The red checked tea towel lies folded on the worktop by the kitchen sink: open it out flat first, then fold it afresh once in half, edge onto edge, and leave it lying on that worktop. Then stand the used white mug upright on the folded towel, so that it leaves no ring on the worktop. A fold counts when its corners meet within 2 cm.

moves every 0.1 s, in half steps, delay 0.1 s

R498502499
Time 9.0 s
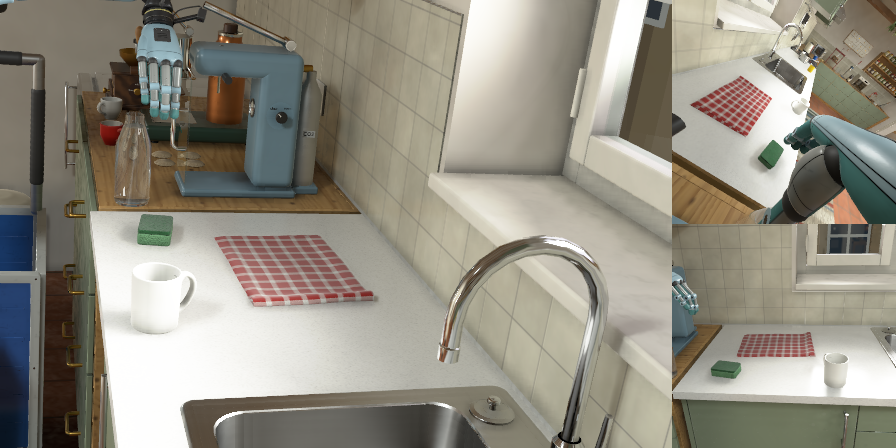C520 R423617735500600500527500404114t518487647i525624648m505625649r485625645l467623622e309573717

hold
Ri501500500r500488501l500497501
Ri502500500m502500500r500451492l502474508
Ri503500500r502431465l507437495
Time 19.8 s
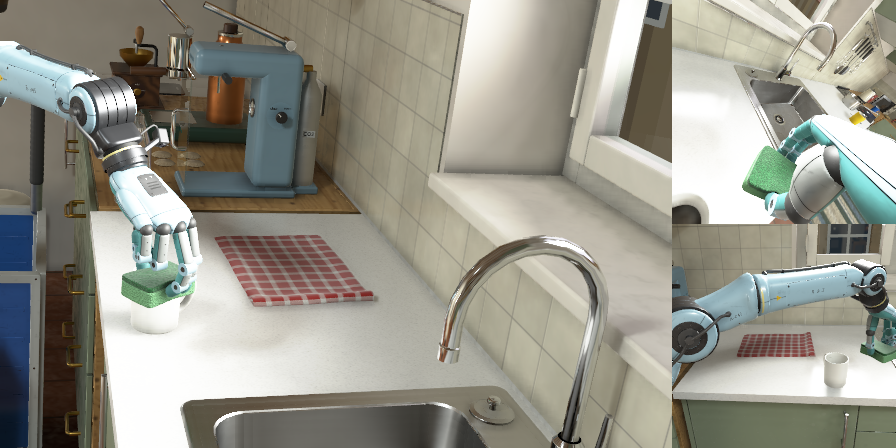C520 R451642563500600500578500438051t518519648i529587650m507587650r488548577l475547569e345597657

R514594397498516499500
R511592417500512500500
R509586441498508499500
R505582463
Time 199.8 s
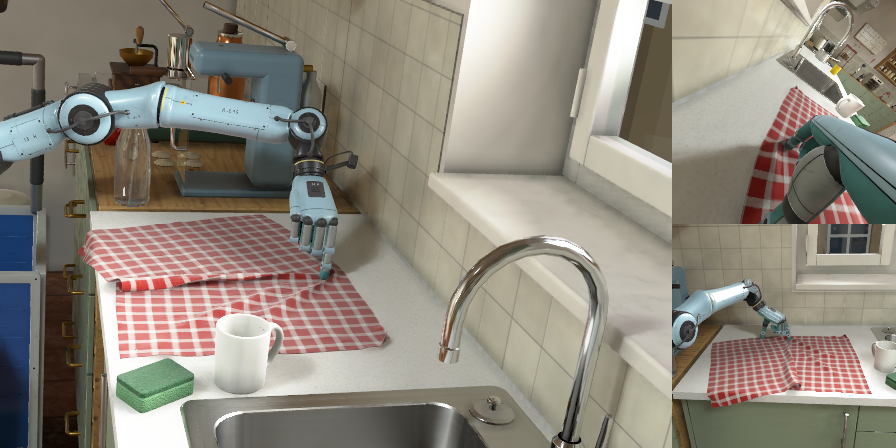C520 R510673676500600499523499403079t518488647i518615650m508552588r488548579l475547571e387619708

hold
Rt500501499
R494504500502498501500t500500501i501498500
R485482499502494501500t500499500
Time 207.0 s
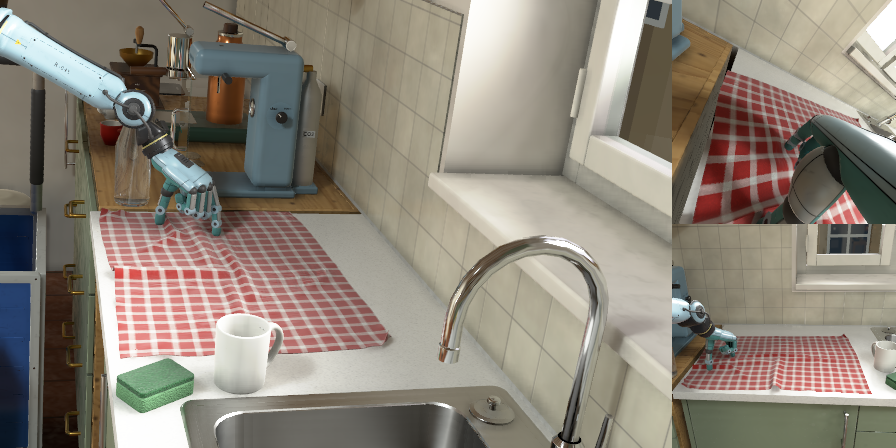C520 R443673708500600500597500477074t518491647i519615650m508552588r488548579l475547571e305580710

hold
hold
R497508501t501500500
hold
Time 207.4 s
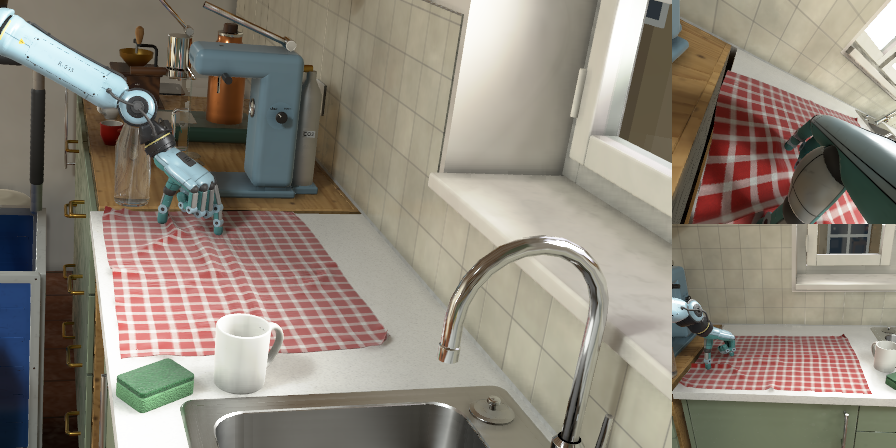C520 R443673710501600499597499475074t518491647i518614650m508552588r488548579l475547571e306580710

hold
Ri501497501
hold
hold
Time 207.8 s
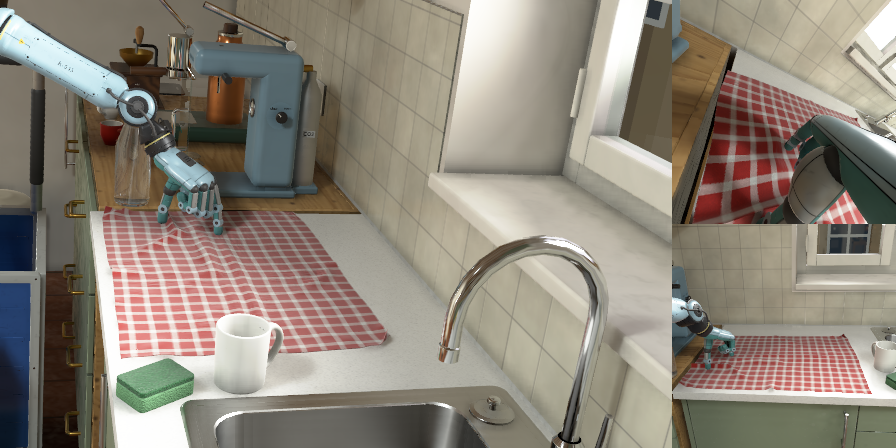C520 R443673710501600500597499476074t518491647i518614650m508552588r488548579l475547571e306580710

hold
hold
R497508501501500503500
Ri501498500
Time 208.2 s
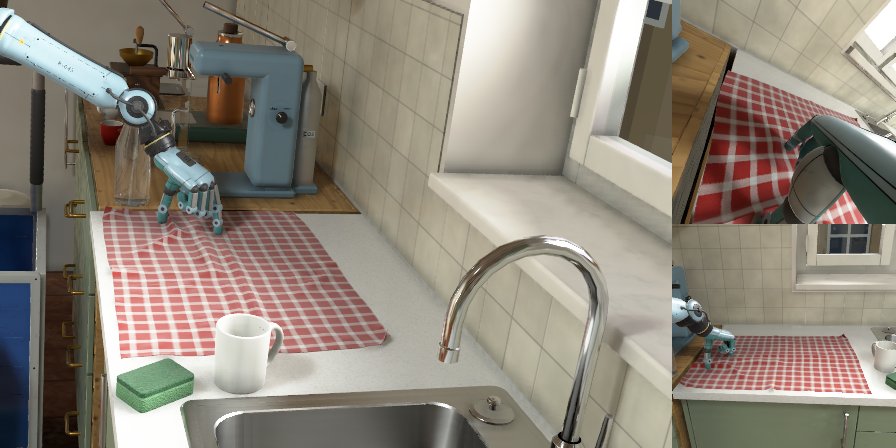C520 R443673710501600500597499475074t518491647i518614650m508552588r488548579l475547571e306580710

Ri502499500
hold
hold
Ri501498501
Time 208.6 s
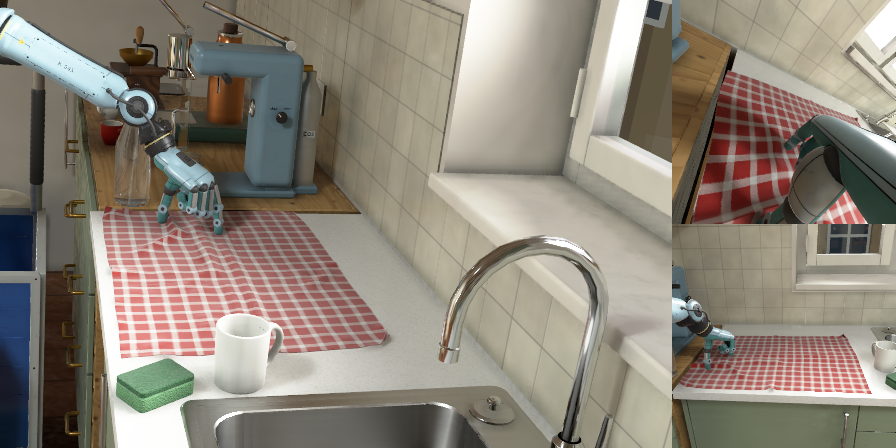C520 R443673710501600500597499475075t518491647i519615650m508552588r488548579l475547571e306580710

hold
Ri501497501
R498508499
Ri501498500
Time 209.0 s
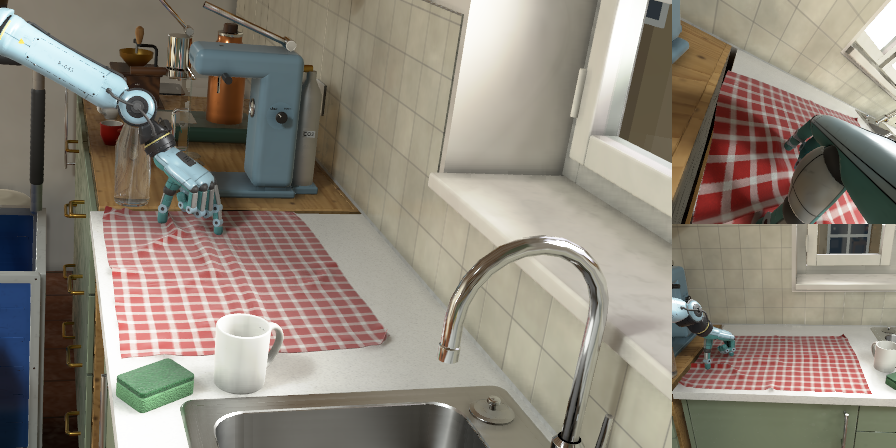C520 R443673710501600500597499475074t519491647i519614650m508552588r488548579l475547571e306580710

Ri500499500
hold
hold
hold
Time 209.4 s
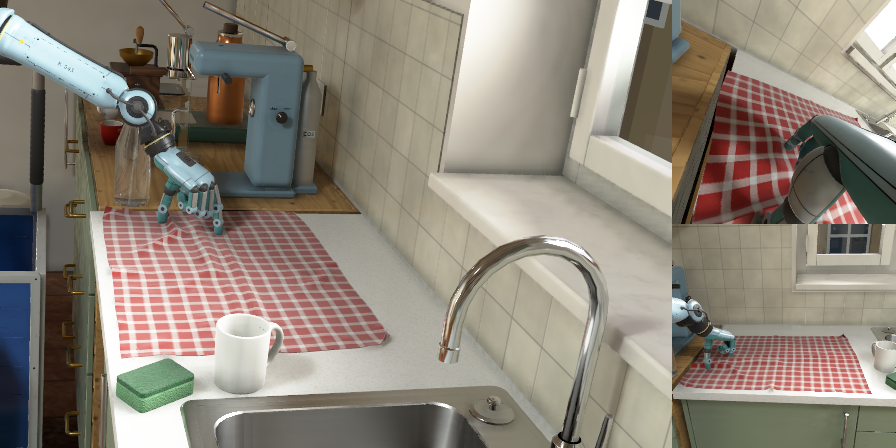C520 R443673710501600500597499476075t519491647i519614650m508552588r488548579l475547571e306580710

hold
Rt501500500
hold
hold
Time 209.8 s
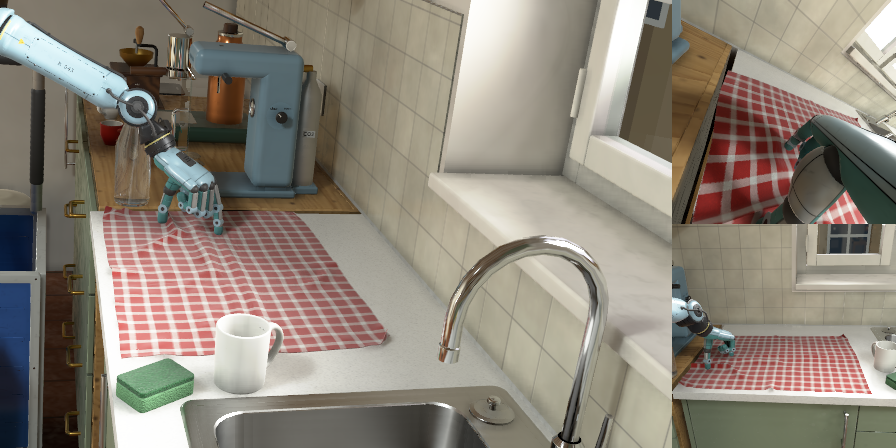C520 R443673710501600500597499476075t519491647i519614650m508552588r488548579l475547571e306580710

Rt502500500
hold
hold
hold
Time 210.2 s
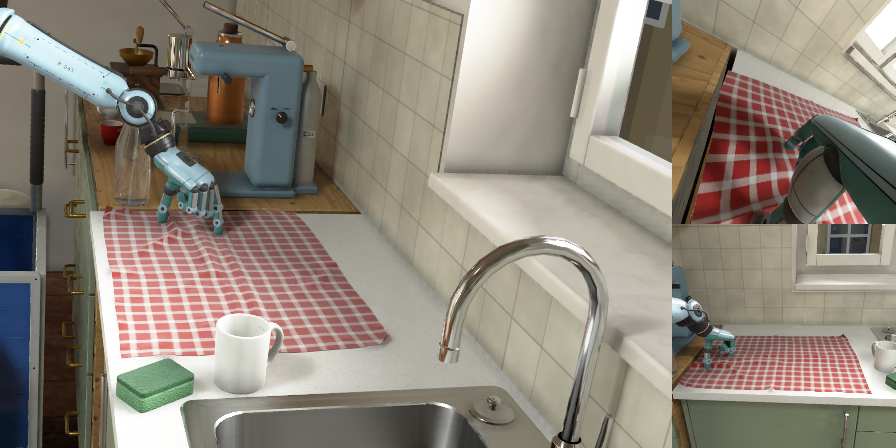C520 R443673710501600500597499476075t520491647i519614650m508552588r488548579l475547571e306580710

Rt501500500
hold
hold
Rt501500500
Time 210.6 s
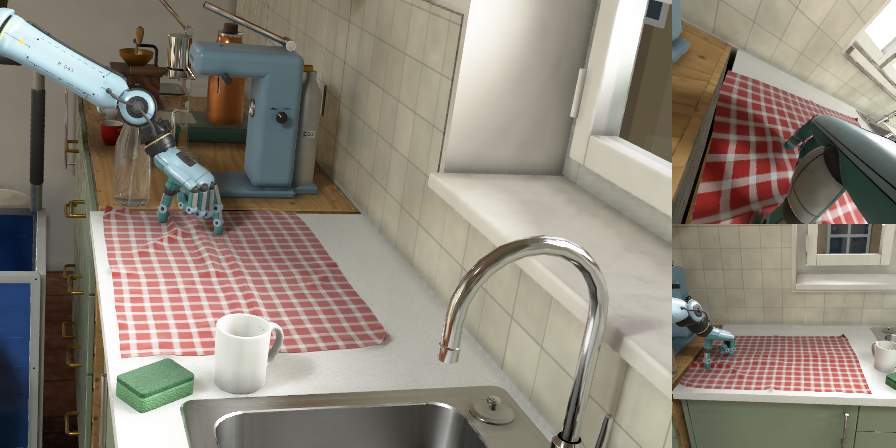C520 R443673710501600500597499476075t520491647i519614650m508552588r488548579l475547571e306580710

hold
hold
Ri500498500
R497494497
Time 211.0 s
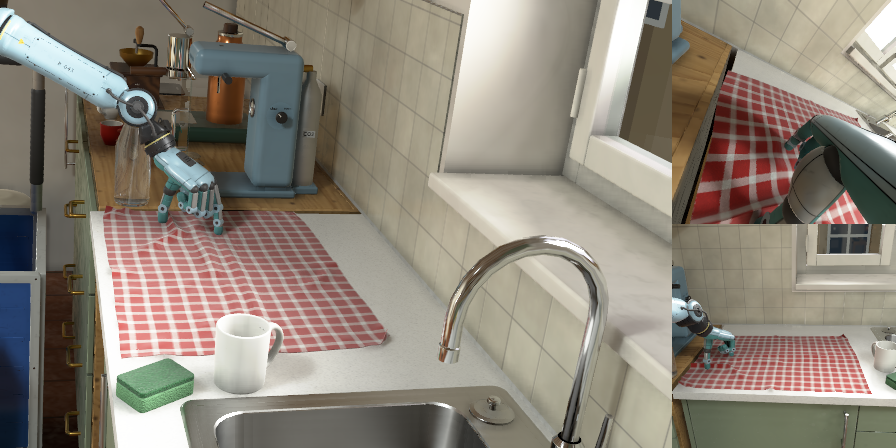C520 R443673710501600500597499476075t521491647i518614650m508552588r488548579l475547571e306580710

R494472494
R496450482
R500432466500502500500t498497501i500504500
R507434439500506500500t497496500i500509498
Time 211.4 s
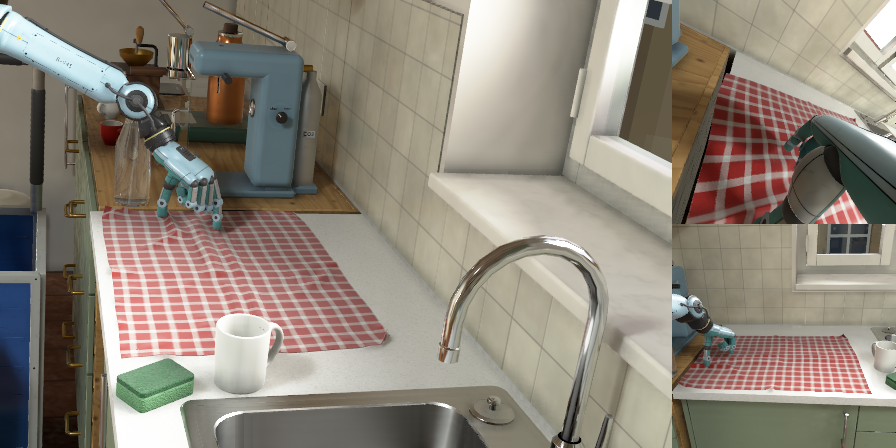C520 R443667708500600500597500475076t521489647i518614650m508552588r488548579l475547571e304579710

R516444410500508500500i499509498
R522454387500510500500i500506498
R525460373500510500500
R526462369500510500500
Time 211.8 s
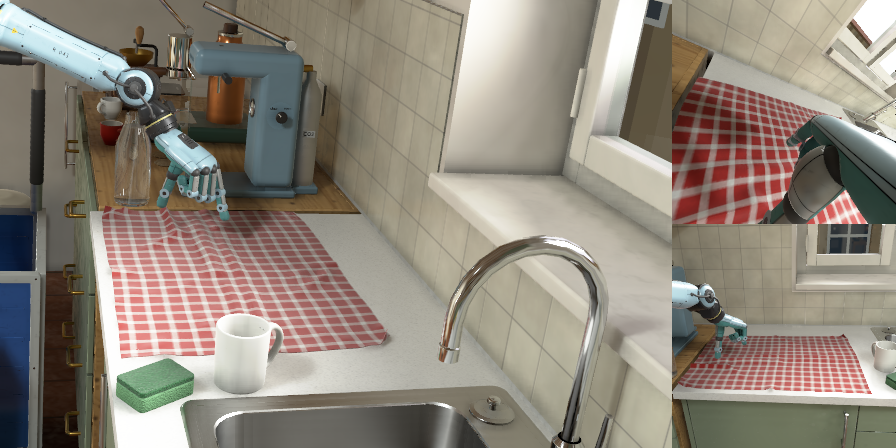C520 R446658692500600501596500471081t518487647i518620649m508552588r488548579l475547571e307578708

R526462369498510499500i500504499
R526464369498512499500
R527466367498512499500
R529476366498512499500
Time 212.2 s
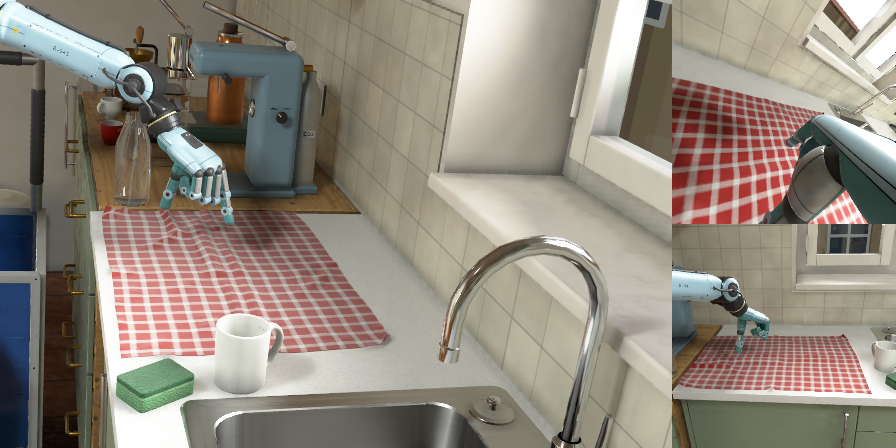C520 R451652671500600501594500465083t518487647i518623648m508552588r488548579l475547571e313579704

R531490367498510499500
R533508367498510499500
R535522368498510499500
R535530368498510499500
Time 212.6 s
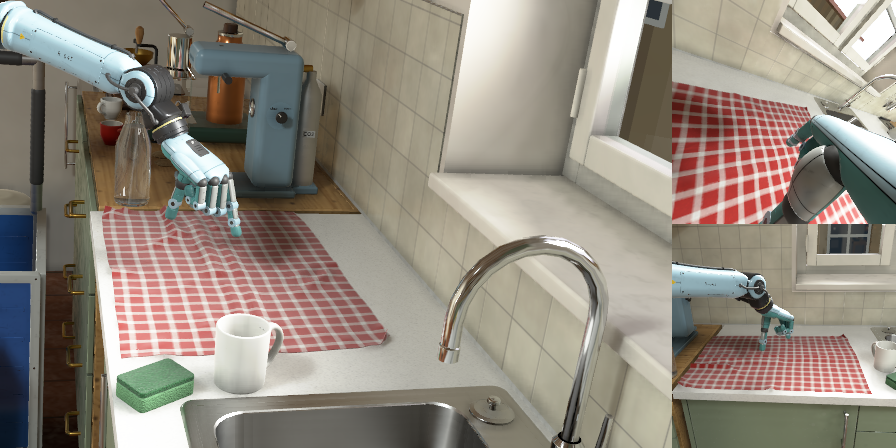C520 R456651652500600500592500460083t518487647i518623648m508552588r488548579l475547571e321580699

R534536370498510499500
R534538372500512500500
R536538373500512500500
R532534384498510499500
